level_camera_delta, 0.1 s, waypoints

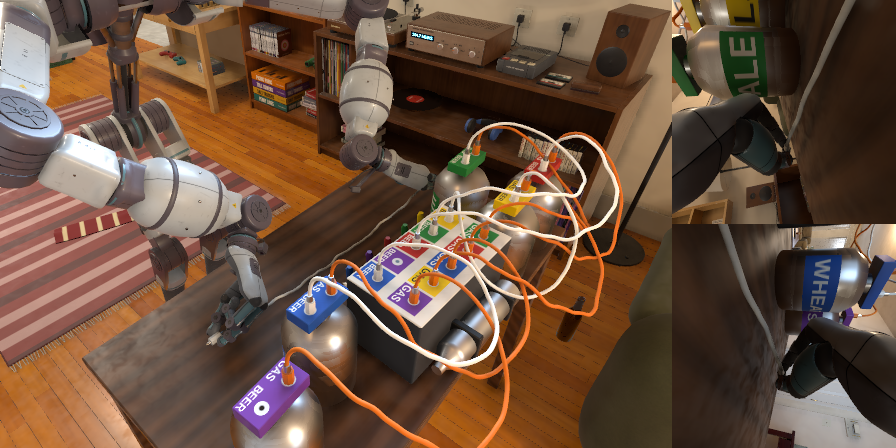R -240 736 572, -58 54 -61, 69 -7 -72, 1, tips 20 43 154, 25 74 156, 8 56 78. L 260 737 1115, 55 55 63, -78 7 62, 2, tips 20 -43 153, 24 -73 156, 9 -56 79. Base. Camera 781, -1 63 78, 100 1 0

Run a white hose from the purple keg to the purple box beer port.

R501484502500500501499t504516495i502485495m500500500 L491486499500500500498t503484496i503516495m500500500 B501500500
